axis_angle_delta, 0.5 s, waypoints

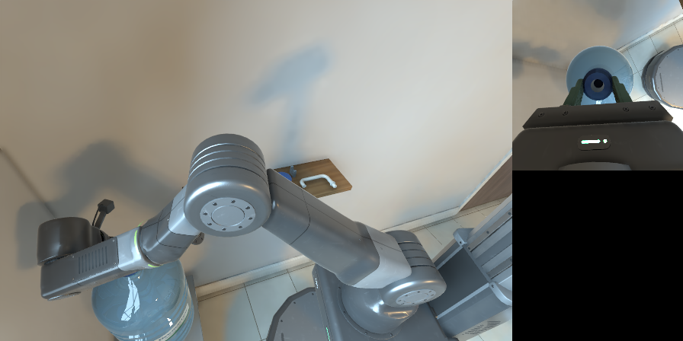R 704 -135 834, -5 -42 -91, -99 13 0, 51. Base. Camera 402 235 1465, -8 -74 -67, -100 5 6

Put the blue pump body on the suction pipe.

position: 0.0 0.0 0.0; rotation: -0.35 0.93 -0.06 0.1; gripper: 6.5
base: 0.0 0.0 0.0
